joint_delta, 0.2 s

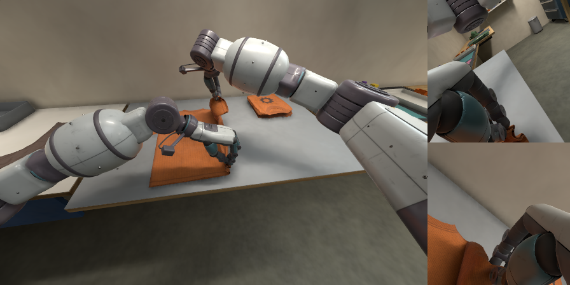R joints 121 28 -74 86 42 -95 54, 922 -119 927, 0 -26 -97, 99 -15 5, 0, tips 23 53 151, 31 70 155, 7 66 152. L joints 102 38 -67 121 89 -53 -15, 578 -104 857, 0 -29 -96, 0 96 -29, 0, tips 21 -54 151, 31 -65 154, 6 -67 154. Torso joints 272. Base. Head -8 42. Camera 263 -12 1227, 74 -11 -67, -14 -99 0

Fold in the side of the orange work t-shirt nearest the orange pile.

R508472493486505503453500t502517493i499482493m500496498 L487511508504507513484500t503481492i498514494m501507497 B500500500 E500500
